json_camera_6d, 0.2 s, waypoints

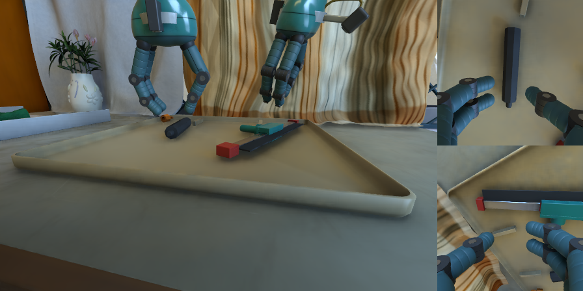R 112 -97 345, -9 82 57, -60 41 -69, 36, tips 0 -27 146, 12 26 147, -12 26 147. L -74 -69 314, 1 90 44, 100 2 -7, 35, tips 0 26 146, 12 -26 146, -12 -26 147. Base. Head 0 16. Camera 81, 0 -96 -28
{"right": {"position": [0.112, -0.097, 0.345], "rotation": [0.796, 0.402, -0.451, -0.598, 0.411, -0.689], "gripper": 0.036, "thumb": [0.000, -0.027, 0.146], "index": [0.012, 0.026, 0.147], "middle": [-0.012, 0.026, 0.147]}, "left": {"position": [-0.074, -0.069, 0.314], "rotation": [0.076, -0.440, 0.895, 0.997, 0.024, -0.072], "gripper": 0.035, "thumb": [0.000, 0.026, 0.146], "index": [0.012, -0.026, 0.146], "middle": [-0.012, -0.026, 0.147]}, "base": [0.000, 0.000, 0.000], "head": [-0.002, 0.287]}

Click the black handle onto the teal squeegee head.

{"right": {"position": [0.112, -0.097, 0.345], "rotation": [0.796, 0.402, -0.452, -0.598, 0.411, -0.689], "gripper": 0.037, "thumb": [0.000, -0.028, 0.146], "index": [0.012, 0.026, 0.146], "middle": [-0.012, 0.027, 0.146]}, "left": {"position": [-0.074, -0.058, 0.316], "rotation": [0.075, -0.447, 0.891, 0.997, 0.025, -0.072], "gripper": 0.035, "thumb": [0.000, 0.026, 0.146], "index": [0.012, -0.026, 0.146], "middle": [-0.012, -0.026, 0.147]}, "base": [0.000, 0.000, 0.000], "head": [-0.001, 0.286]}
